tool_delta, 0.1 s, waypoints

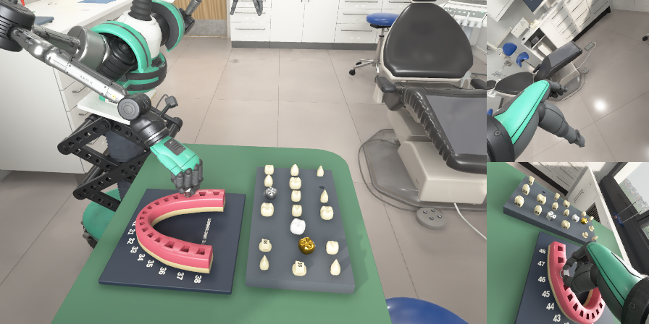R -132 512 667, -1 100 0, 90 1 -43, 0, tips 10 35 123, 18 57 125, 6 44 67, -10 40 59, -21 40 53. L 8 306 1631, 0 100 0, -99 0 11, 96, tips 15 12 123, 21 -106 124, 4 -106 125, -13 -107 122, -28 -104 102. Base. Camera 584, 0 55 84, 100 1 0

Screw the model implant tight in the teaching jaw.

R498500499499500517500t513525490i502476489m500501496r500502497l500502498 L500501498500500500500 B500500500
